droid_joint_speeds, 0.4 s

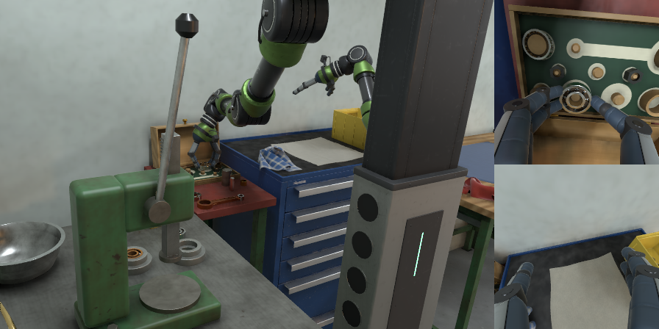R joints 19 13 123 49 -93 81, 627 -299 1192, 76 -9 -64, -12 -99 0, 126, tips 0 -75 146, 12 74 147, -12 74 147. L joints -14 40 47 -37 -97 -77, 675 135 934, 0 -2 -100, -1 100 -2, 38, tips 0 28 145, 12 -27 146, -12 -27 146. Torso joints 735. Base. Camera -764 840 1489, 80 -50 -33, -51 -86 6

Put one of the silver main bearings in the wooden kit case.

[0.00, 0.00, 0.00, 0.00, 0.00, 0.00, 0.00, 0.000, 0.000, 0.000, 0.000, 0.000, 0.000, 0.000, 0.000, 0.000, 0.00, 0.00, -0.02, 0.00, 0.02, 0.01, 0.81, 0.000, 0.000, 0.000, 0.000, 0.000, 0.000, 0.000, 0.000, 0.000, 0.000, 0.000, 0.000, 0.000]
